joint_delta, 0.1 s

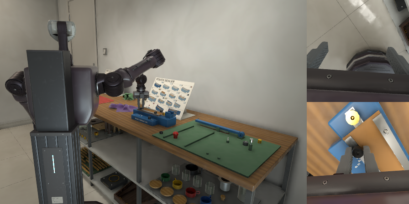R joints -47 130 35 94 -69 25 116, 504 -367 844, 0 0 -100, 16 -99 0, 20. L joints 23 -5 7 77 -37 -102 33, 554 185 648, 0 0 -100, 0 -100 0, 110. Torso joints 580. Base. Camera -956 -354 1237, 97 -7 -23, -7 -100 2

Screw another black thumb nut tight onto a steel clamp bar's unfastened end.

R497494510502492491574480
